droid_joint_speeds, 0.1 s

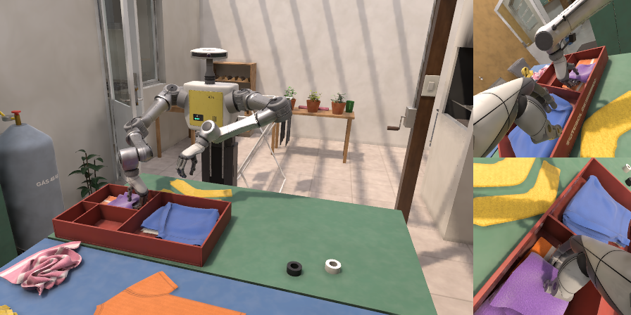R joints 67 19 -56 55 70 -83 -49, 743 -112 857, 1 -49 -87, -2 87 -49, 28, tips 15 31 132, 24 75 133, 6 75 134, -12 73 131. L joints 80 62 -96 123 34 -44 75, 624 108 988, 9 -5 -100, -85 52 -10, 34, tips 14 -26 134, 25 -76 135, 7 -76 135, -12 -77 132. Torso joints 752. Base. Camera 1933 759 1595, -90 -28 -34, -30 95 2

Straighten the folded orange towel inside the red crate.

[0.00, 0.00, 0.00, 0.00, 0.00, 0.00, 0.00, 0.75, 0.006, 0.064, -0.007, 0.000, 0.000, 0.000, 0.000, -0.009, -0.003, 0.005, -0.011, 0.000, 0.00, 0.00, 0.00, 0.00, 0.00, 0.00, 0.00, 0.67, 0.000, 0.000, 0.000, 0.000, 0.000, 0.000, 0.000, 0.000, 0.000, 0.000, 0.000, 0.000, 0.000, 0.000, 0.000, 0.00]
